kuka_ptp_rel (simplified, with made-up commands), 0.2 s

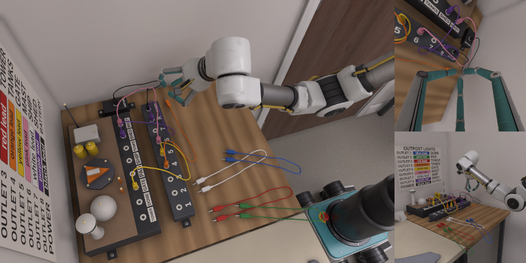R joints 28 13 -3 94 -17 -99 83, 629 -482 148, 33 -51 -80, -11 -86 50, 20, tips 0 -16 199, 14 8 199, -14 8 200. Torso joints 422. Base. Camera 756 39 802, -20 -47 -86, -95 32 5

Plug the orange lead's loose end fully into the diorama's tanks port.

PTP_REL {A1 -0.07, A2 -1.98, A3 3.39, A4 -2.11, A5 -3.49, A6 2.92, A7 11.48}
GRIP(19.3)
